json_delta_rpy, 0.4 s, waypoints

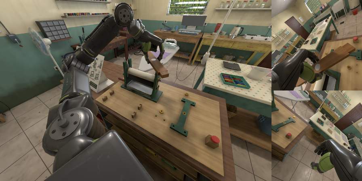R 351 -328 343, 0 0 -100, 97 26 0, 34, tips 15 22 125, 21 72 125, 4 71 125, -12 72 121, -27 74 109. L 444 328 336, 15 -8 -99, -84 51 -17, 35, tips 15 -20 124, 24 -70 125, 6 -70 125, -10 -43 56, -22 -41 51. Base. Head 48 42. Camera 77 62 526, 50 55 -67, 74 -67 0

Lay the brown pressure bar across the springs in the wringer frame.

{"right": {"position": {"x": 0.6, "y": -0.2, "z": -0.8}, "rotation": {"roll": -0.2, "pitch": -0.2, "yaw": 0.6}, "grip": 0.35, "thumb": {"thumb_x": 0.1, "thumb_y": 0.0, "thumb_z": 0.0}, "middle": {"middle_x": 0.0, "middle_y": 0.1, "middle_z": 0.0}, "little": {"little_x": -0.1, "little_y": 0.1, "little_z": 0.0}}, "left": {"position": {"x": 32.5, "y": 65.2, "z": -20.0}, "rotation": {"roll": 5.1, "pitch": 13.0, "yaw": 27.2}, "grip": 0.21, "thumb": {"thumb_x": 1.2, "thumb_y": -18.9, "thumb_z": -4.0}, "index": {"index_x": -1.1, "index_y": 9.8, "index_z": -2.2}, "middle": {"middle_x": 0.2, "middle_y": 9.0, "middle_z": -3.4}, "ring": {"ring_x": -0.2, "ring_y": 0.2, "ring_z": -0.1}, "little": {"little_x": 0.6, "little_y": 0.9, "little_z": 0.8}}, "base": {"forward": 0.0, "left": -0.4, "turn_left": 0.0}, "head": {"pan": -0.3, "tilt": 0.0}}
